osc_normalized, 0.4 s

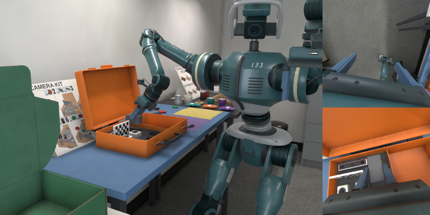R 358 -386 107, 15 -59 -79, -97 -25 0, 38. L 461 351 299, 0 0 -100, 0 -100 0, 110. Base. Camera 1197 533 417, -72 -66 -21, -67 74 1

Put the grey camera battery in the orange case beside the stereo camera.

[-0.016, -0.029, -0.148, 0.000, 0.000, -0.006, 0.44, 0.000, 0.000, 0.000, 0.000, 0.000, 0.000, -1.00, 0.000, 0.000, 0.000]
